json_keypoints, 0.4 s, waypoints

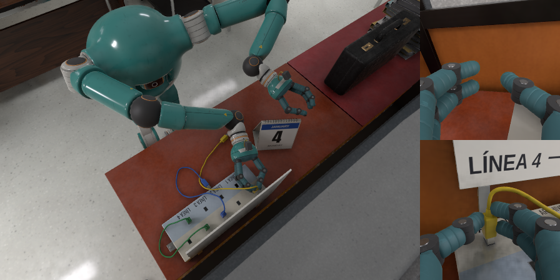R 725 72 81, 94 -29 -16, -28 -96 6, 7, tips 0 -13 144, 12 8 146, -12 13 146. L 613 357 162, 95 28 -14, 26 -95 -15, 22, tips 0 20 145, 12 -19 146, -12 -19 147. Base. Camera 839 -189 844, -38 27 -89, 54 84 2
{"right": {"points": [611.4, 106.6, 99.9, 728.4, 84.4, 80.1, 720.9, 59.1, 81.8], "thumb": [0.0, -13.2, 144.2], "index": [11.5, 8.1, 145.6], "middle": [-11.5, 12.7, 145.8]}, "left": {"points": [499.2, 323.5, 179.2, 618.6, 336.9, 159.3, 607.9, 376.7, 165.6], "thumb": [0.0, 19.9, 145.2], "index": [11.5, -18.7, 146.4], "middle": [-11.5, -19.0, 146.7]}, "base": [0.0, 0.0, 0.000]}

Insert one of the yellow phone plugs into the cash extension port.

{"right": {"points": [611.6, 106.8, 92.2, 727.6, 81.4, 72.4, 721.9, 62.3, 73.7], "thumb": [0.0, 13.1, 128.9], "index": [11.5, -12.5, 134.5], "middle": [-11.5, -9.5, 135.2]}, "left": {"points": [499.3, 323.6, 179.2, 618.7, 336.9, 159.3, 608.0, 376.7, 165.5], "thumb": [0.0, 20.6, 145.3], "index": [11.5, -19.2, 146.5], "middle": [-11.5, -19.7, 146.8]}, "base": [-0.1, 0.0, 0.000]}
